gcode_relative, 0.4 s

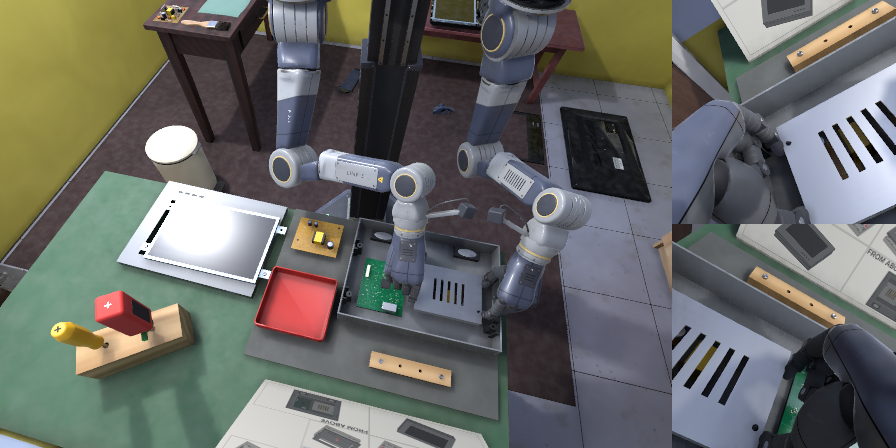R 481 68 882, 3 20 -98, 99 -16 0, 34, tips 13 13 124, 15 80 125, 6 43 74, -10 40 66, -21 39 60. L 503 218 883, -3 -20 -98, -99 16 0, 33, tips 13 -13 124, 15 -80 125, 6 -43 75, -10 -40 66, -22 -39 60. Base. Camera 760 -86 1576, -52 -3 -86, -8 100 1

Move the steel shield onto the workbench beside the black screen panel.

T1 G91 G1 X-4.6 Y-25.0 Z38.1 A0.0 B0.0 C0.0 S33.2
T1 M100 (thumb) 1.2 -0.5 -0.1
T2 G91 G1 X-4.4 Y-25.7 Z38.5 A0.1 B0.0 C0.3 S33.5
T2 M100 (thumb) 0.2 -0.5 0.9
T2 M100 (index) 0.1 -0.3 1.0
